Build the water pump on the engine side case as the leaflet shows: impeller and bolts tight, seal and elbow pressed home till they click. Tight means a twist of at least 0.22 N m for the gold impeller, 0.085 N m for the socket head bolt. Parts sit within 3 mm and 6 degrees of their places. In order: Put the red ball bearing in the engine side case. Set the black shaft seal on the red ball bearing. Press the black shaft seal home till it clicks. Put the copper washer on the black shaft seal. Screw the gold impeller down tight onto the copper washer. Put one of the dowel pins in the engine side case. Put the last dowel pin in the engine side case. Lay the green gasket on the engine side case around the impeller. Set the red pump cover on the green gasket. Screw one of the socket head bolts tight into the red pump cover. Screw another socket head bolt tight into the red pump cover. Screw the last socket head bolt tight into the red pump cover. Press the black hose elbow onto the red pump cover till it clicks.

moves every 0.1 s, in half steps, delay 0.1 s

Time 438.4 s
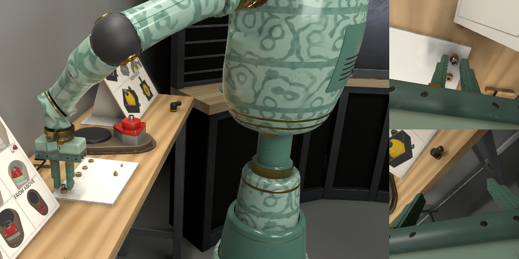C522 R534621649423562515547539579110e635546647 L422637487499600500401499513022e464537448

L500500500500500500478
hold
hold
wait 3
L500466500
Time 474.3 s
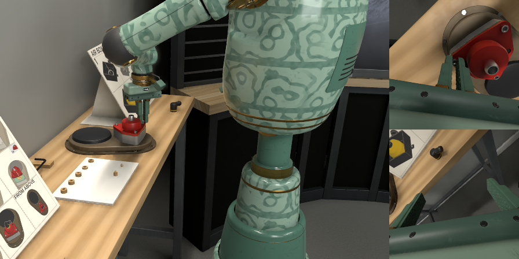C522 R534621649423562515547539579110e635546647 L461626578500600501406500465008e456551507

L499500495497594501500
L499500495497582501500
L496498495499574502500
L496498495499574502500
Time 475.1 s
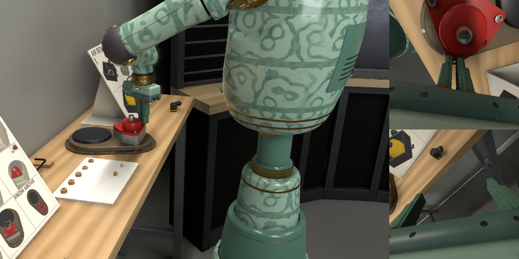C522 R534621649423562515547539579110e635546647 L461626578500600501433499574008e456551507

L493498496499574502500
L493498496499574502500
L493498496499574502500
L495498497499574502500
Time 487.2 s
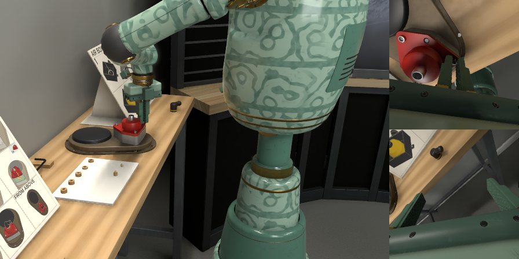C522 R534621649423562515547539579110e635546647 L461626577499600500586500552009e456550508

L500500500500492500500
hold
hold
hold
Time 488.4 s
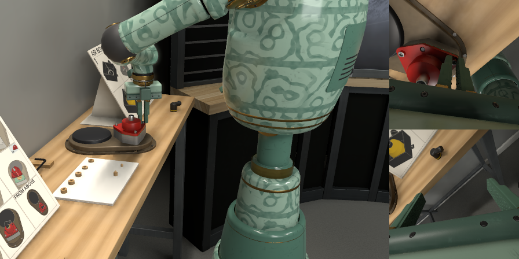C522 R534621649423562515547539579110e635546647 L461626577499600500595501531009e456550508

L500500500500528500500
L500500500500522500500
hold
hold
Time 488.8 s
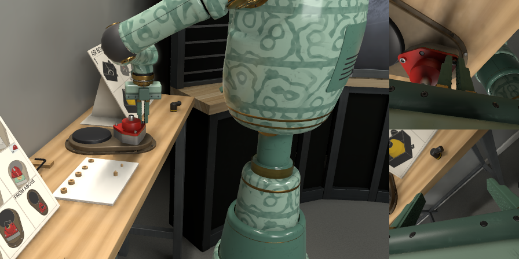C522 R534621649423562515547539579110e635546647 L461626577499600500598501518008e456549508

L501500498500522500500
L501500498500542500500
L500500500500552500500
L500500500500554500500
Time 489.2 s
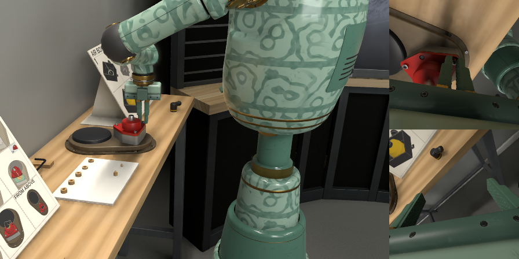C522 R534621649423562515547539579110e635546647 L461626577499600500600501494008e456549508

L500500500500554500500
L500500500500550500500
L500498500498532499500
L500500500500486500500
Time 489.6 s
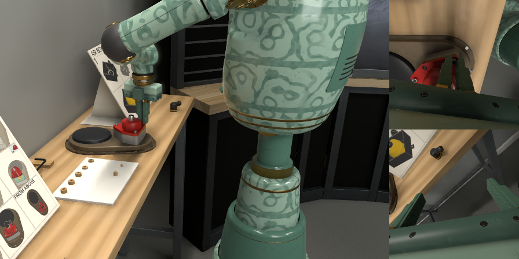C522 R534621649423562515547539579110e635546647 L461626577499600500593501462009e456549508

hold
hold
hold
hold
L500500500500500500510
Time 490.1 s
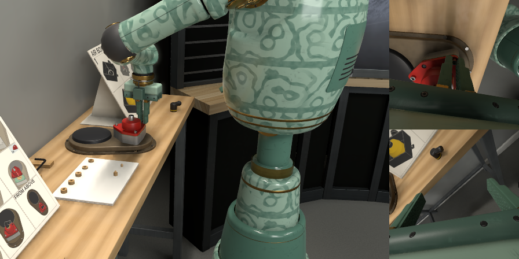C522 R534621649423562515547539579110e635546647 L461626577499600500596501472008e456549508

L500500500500500500504
L500500500500486500500
L501498498500450500500
L501498498502418501500
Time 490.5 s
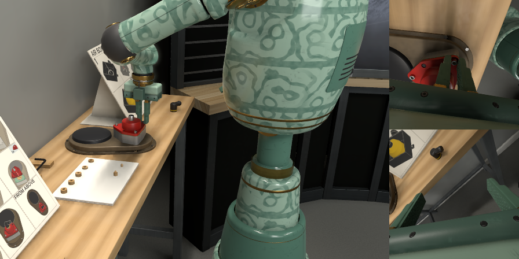C522 R534621649423562515547539579110e635546647 L461626577499600500599501487012e456549508

L500500500502406501500
L500500500500404500500
L500500500500404500500
L501500498500418500500
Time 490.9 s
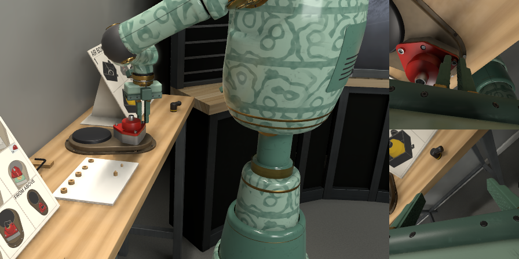C522 R534621649423562515547539579110e635546647 L461626577499600500585501553012e456550508

L501500498500454500500
hold
hold
L500498500500502500488
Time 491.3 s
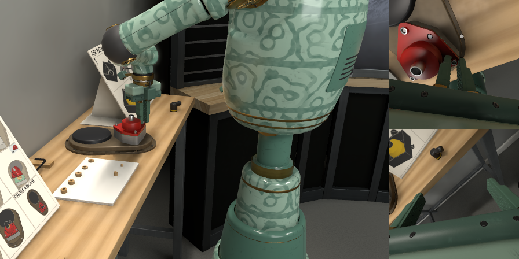C522 R534621649423562515547539579110e635546647 L461626577499600500572501569012e456550508

hold
hold
hold
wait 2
L500498500500516500500
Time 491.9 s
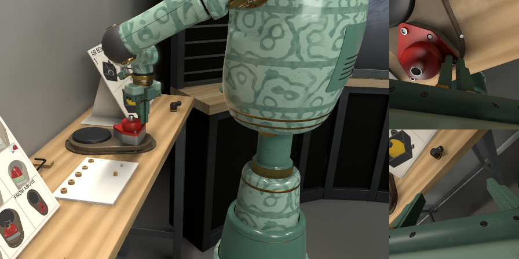C522 R534621649423562515547539579110e635546647 L461626577499600500572501569008e456550508

L500498500500534500500
L501500498500552500500
L501500498500560500500
L501500498500550500500
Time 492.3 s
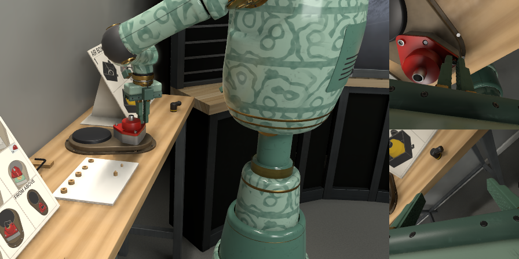C522 R534621649423562515547539579110e635546647 L461626577499600500591501542009e456550508

L500500500500536500500
L500500500500526500500
L500498500500522500500
L500498500500522500500
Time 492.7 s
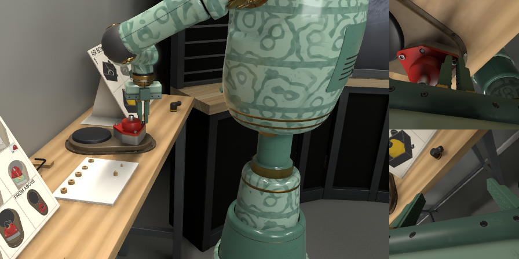C522 R534621649423562515547539579110e635546647 L461626577499600500598501521009e456550508

L500498500500526500500
L500500500500542500500
L501500498500560500500
L499500497500568500500
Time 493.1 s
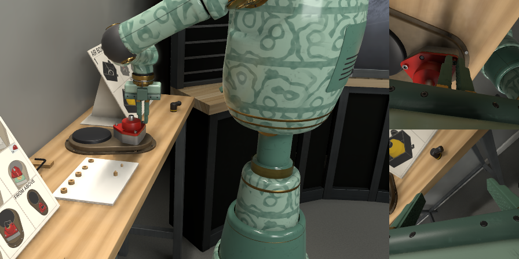C522 R534621649423562515547539579110e635546647 L461626577499600500600501491008e456550508

L499498497500564500500
L500498500500542500500
hold
hold
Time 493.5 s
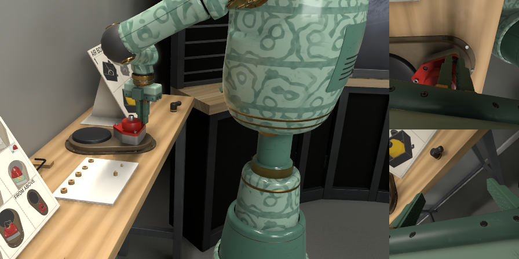C522 R534621649423562515547539579110e635546647 L461626577499600500592501462008e456550508

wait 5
L502498501500500500510
L502498501500500500504
L502498501500478500500
L500500500500438500500
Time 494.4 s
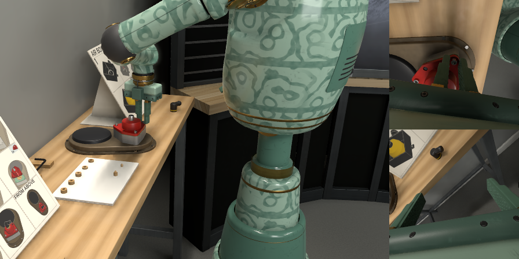C522 R534621649423562515547539579110e635546647 L461626577499600500593501463012e456550508

L498500499500408500500
L499500497500396500500
L501500498502396501500
L501500498502396501500
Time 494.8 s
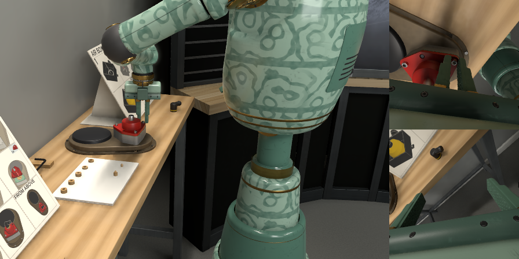C522 R534621649423562515547539579110e635546647 L461626577499600500596501527012e456550508

L500498500500394500500
L500498500500394500500
L500500500500394500500
L500500500502396501500
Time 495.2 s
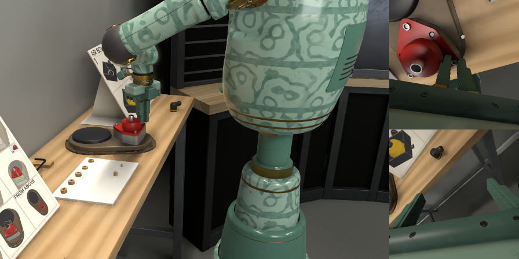C522 R534621649423562515547539579110e635546647 L461626577499600500551500586012e456551507

L500498500502396501500
L501498498500394500500
L501500498500394500500
L500500500500396500500
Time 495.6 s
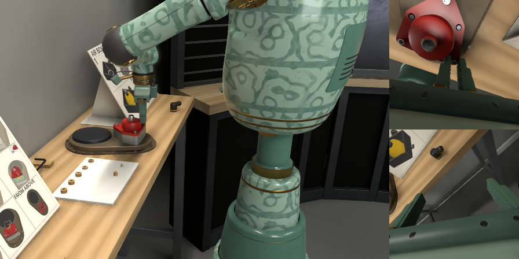C522 R534621649423562515547539579110e635546647 L461625577499600500477499597012e457551507

L502500501500396500500
L502500501500396500500
L501500498502394501500
L499498497502394501500
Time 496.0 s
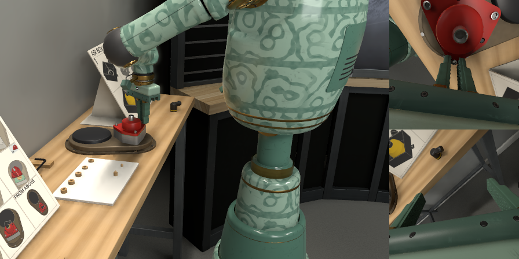C522 R534621649423562515547539579110e635546647 L461626577499600500417499555012e457552507

L498498499500394500500
L500500500500394500500
L502500501500396500500
L500500500502396501500
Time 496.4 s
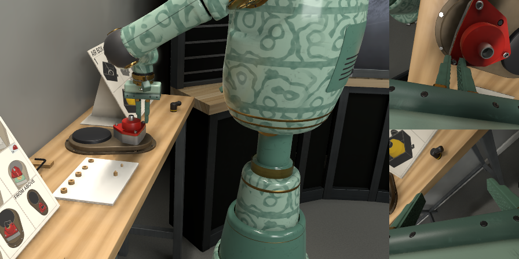C522 R534621649423562515547539579110e635546647 L461626577499600500402499482012e458553507

L500498500502418501500
L501500498500458500500
L501500498500488500500
hold
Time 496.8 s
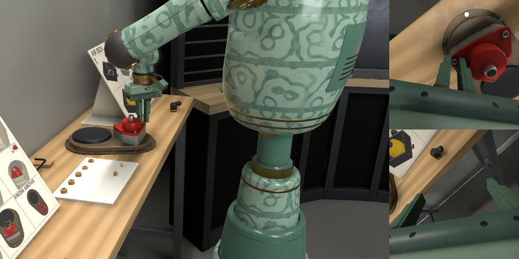C522 R534621649423562515547539579110e635546647 L461626577499600500420499439012e458553507

L500498500500500500487
hold
hold
hold
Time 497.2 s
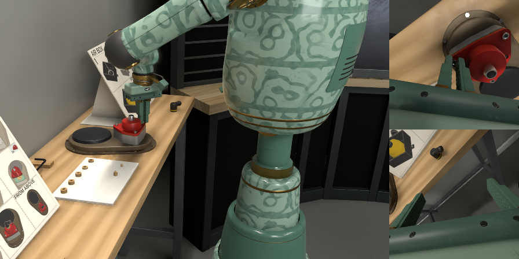C522 R534621649423562515547539579110e635546647 L461626577499600500421499439008e458553507

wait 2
L500500500501530498500
L500500500501560498500
L500500500500498500500
hold
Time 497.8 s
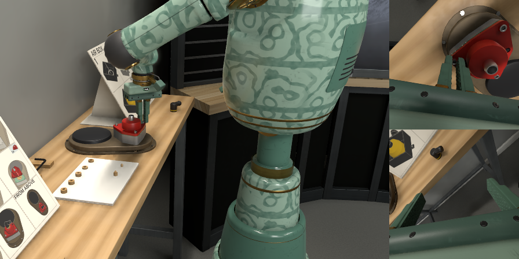C522 R534621649423562515547539579110e635546647 L461626577499600500409500458009e458553507

hold
hold
hold
L501500498500524500500
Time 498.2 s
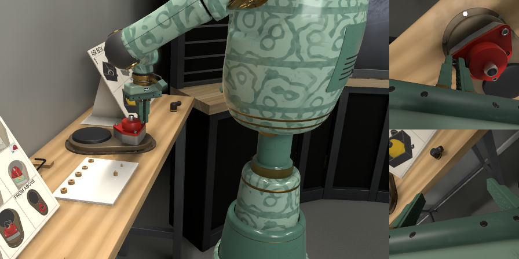C522 R534621649423562515547539579110e635546647 L461626577499600500417499444009e458553507

L501500498500546500500
L501500498500538500500
hold
L500500500
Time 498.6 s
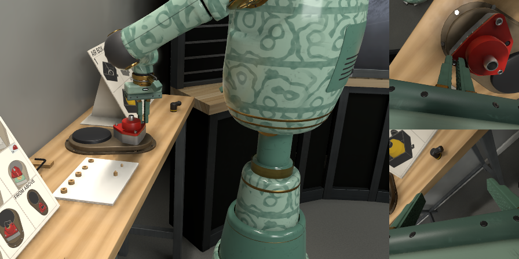C522 R534621649423562515547539579110e635546647 L461626577499600500407499464009e458553507

hold
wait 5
L500502500500514500500
L500502500500528500500
L500502500500524500500
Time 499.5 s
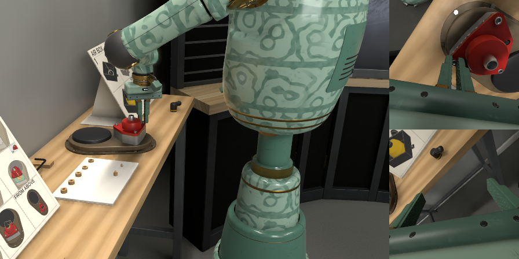C522 R534621649423562515547539579110e635546647 L461626577499600500405499470009e458553507

hold
hold
L499502497500530500500
L499502497500560500500
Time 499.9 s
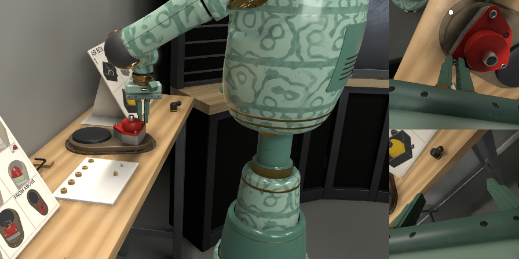C522 R534621649423562515547539579110e635546647 L461626577499600500402499479009e458553507

L498500499498572499500
L500500500498570499500
L500500500500556500500
L500500500500484500500
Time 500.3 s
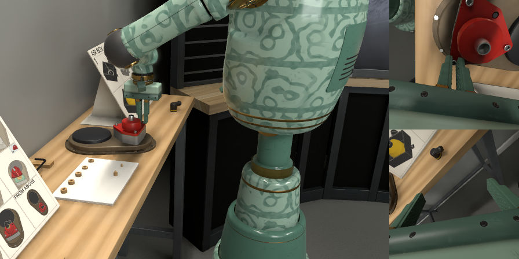C522 R534621649423562515547539579110e635546647 L461626577500600500404500528008e457552507

hold
L500500500500480500500
hold
hold
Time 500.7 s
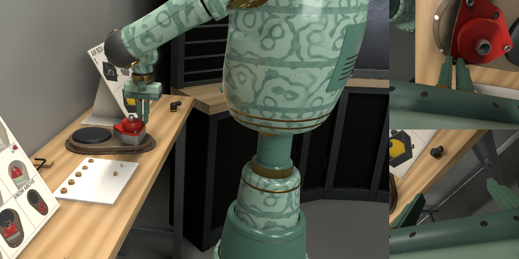C522 R534621649423562515547539579110e635546647 L461626577500600500401500516008e458553507

L500500500500524500500
L500500500500546500500
L500500500500538500500
hold
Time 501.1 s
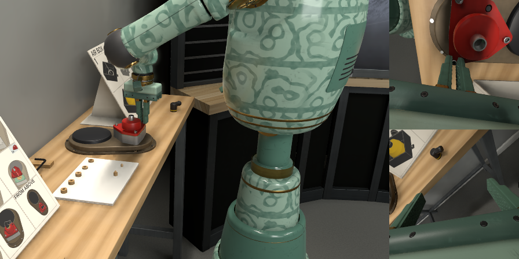C522 R534621649423562515547539579110e635546647 L461626577500600500407500536008e458552507

hold
hold
L498500499500516500500
L498500499500528500500
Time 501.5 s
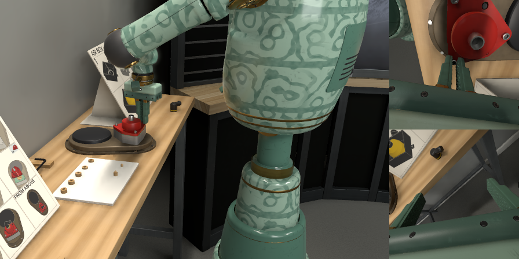C522 R534621649423562515547539579110e635546647 L461626577500600500409500540009e457552507

L498500499500522500500
hold
hold
L500500500500502500510
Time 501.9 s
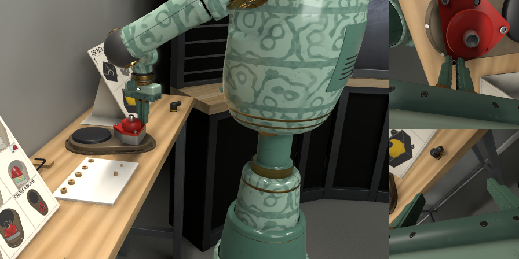C522 R534621649423562515547539579110e635546647 L461626577500600500413500549008e457552507

L500500500500502500504
hold
hold
hold
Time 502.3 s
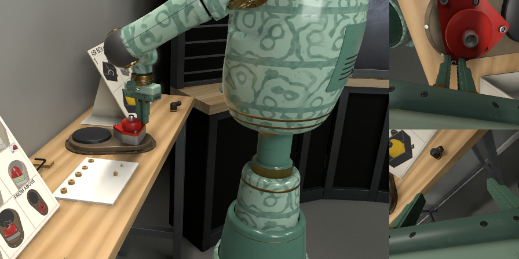C522 R534621649423562515547539579110e635546647 L461626577500600500413500550012e457552507

hold
hold
L500498500
L501496498500500500487
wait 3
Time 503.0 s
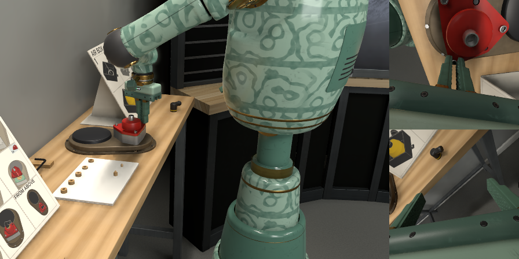C522 R534621649423562515547539579110e635546647 L461625577500600500413500550008e457552507

L500498500500504500500
L500498500500524500500
L500498500500544500500
L500498500500536500500
hold
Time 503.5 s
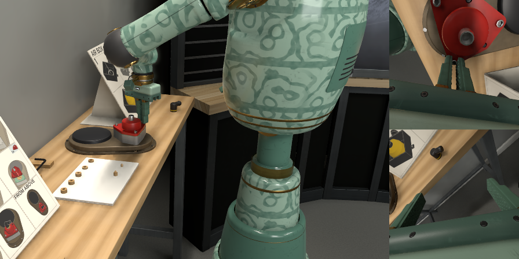C522 R534621649423562515547539579110e635546647 L461625577500600500425500566008e457552507

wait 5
L500496500
hold
hold
L500496500500532500500
L500496500500562500500
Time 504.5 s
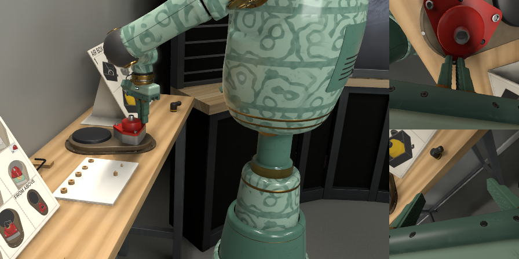C522 R534621649423562515547539579110e635546647 L461625577500600500428500569008e457552507

L500496500500576500500
L500496500500578500500
L500496500500578500500
L500496500501574498500
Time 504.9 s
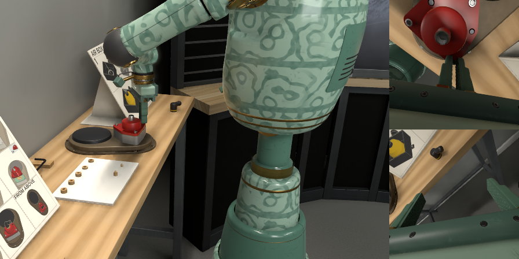C522 R534621649423562515547539579110e635546647 L461625577499600500474500597008e457552507

L500500500500490500500
hold
hold
hold
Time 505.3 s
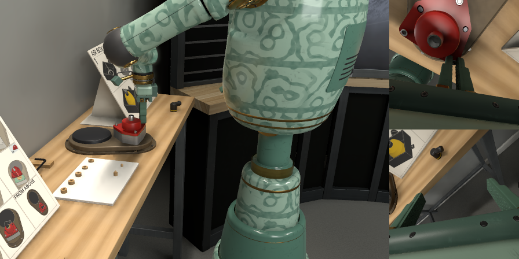C522 R534621649423562515547539579110e635546647 L461625577499600500477500597007e457552507

hold
L503500499500524500500
L503500499500542500500
L501500498500534500500
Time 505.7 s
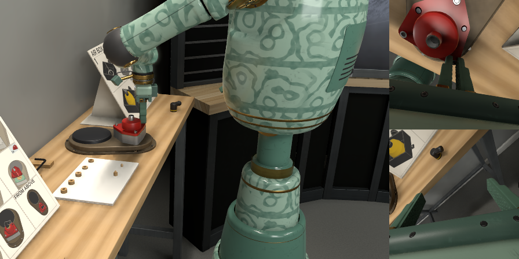C522 R534621649423562515547539579110e635546647 L461625577499600500491500600008e457552507

hold
hold
hold
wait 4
L501502498498516499500
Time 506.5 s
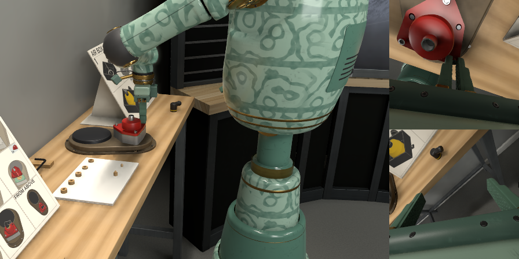C522 R534621649423562515547539579110e635546647 L461625577499600500497500600008e457552507

L501502498498526499500
L501502498500520500500
hold
hold
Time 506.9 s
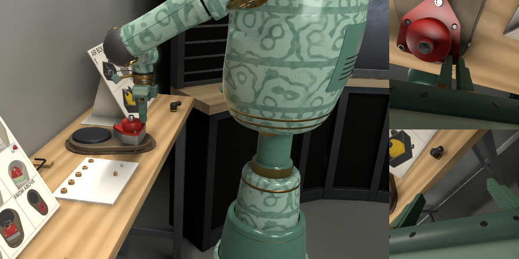C522 R534621649423562515547539579110e635546647 L461625577499600500509500600008e457552507

L501502498498502499510
L501502498498502499504
hold
hold
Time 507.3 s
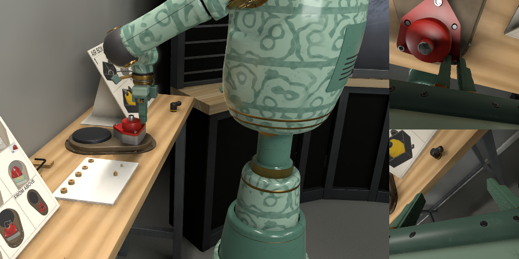C522 R534621649423562515547539579110e635546647 L461626577499600499510501600012e457552507

L500498500
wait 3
R471502502505506491460 L499468497
R440504504508510482460 L499436490
R418504505511514474460 L494428462
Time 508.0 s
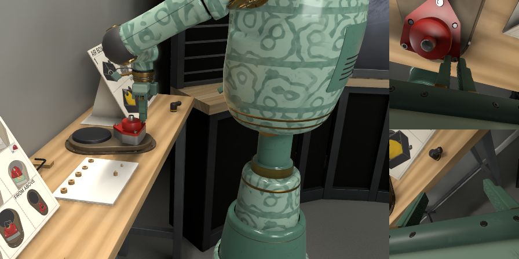C522 R528621649427566520552534578070e629549649 L461619576499600500510500600012e455549506

R410506503511516469500 L490440429
R405506500510516467500 L489460403
R407506501510514467500 L489478392
R407506504509514468500 L490488387
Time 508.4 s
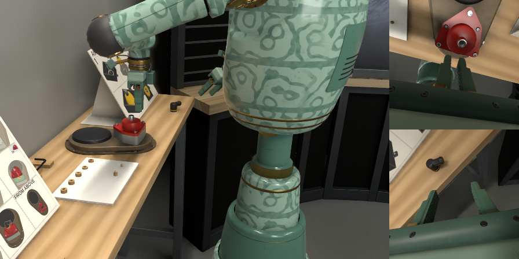C522 R508623650446578533566514574058e607565648 L459610559499600500510500600012e451542488

R411504506508516470500 L490492387
R429502502505512480500 L489494389
R448500502503506488500 L488492386
R476500502 L491492388
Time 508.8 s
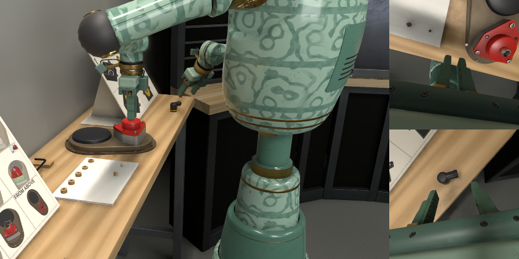C522 R492624650462584540573500569058e584573642 L457609536499600500510500600012e454537465

L491492388
R502500501 L491494393
L490494402
L491494421
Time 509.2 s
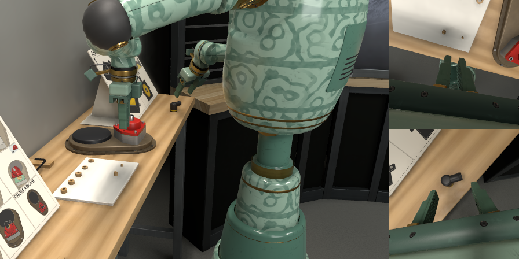C522 R491624650462584540573500569058e583573641 L455607514499600500510500600012e463528446

L494496443
L498498471
hold
hold
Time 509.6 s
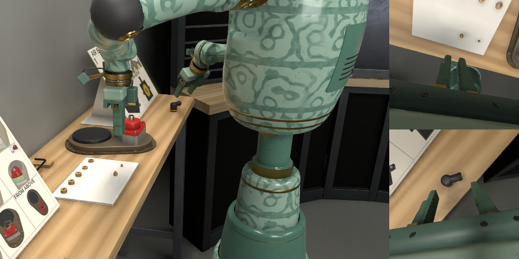C522 R491624650462584540573500569058e583573641 L454607506499600499510501600012e466524440

hold
hold
R488518509500496500500
R475538518500492500500
R468554523498490499500
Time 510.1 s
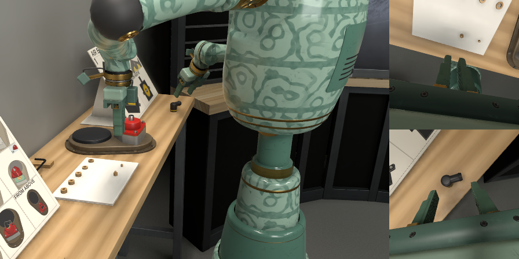C522 R490627652462584540571500570058e581573642 L454607506499600499510501600012e466524440

R471556522498488499500
R479546516
R490530508
R497516501
